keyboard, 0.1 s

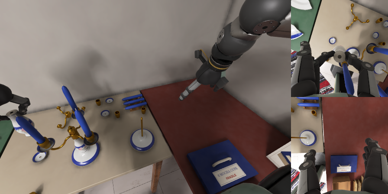R 209 310 393, -1 94 34, 91 -13 39, 126, tips 0 -75 145, 23 74 147, 0 74 147, -23 74 147. L -433 314 273, -21 94 25, 80 2 59, 22, tips 0 21 144, 23 -84 143, 0 -19 146, -23 -79 145. Base. Camera 620, 0 66 75, 100 0 0

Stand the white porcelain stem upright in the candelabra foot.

L> d20 r8 w7 e4 x15
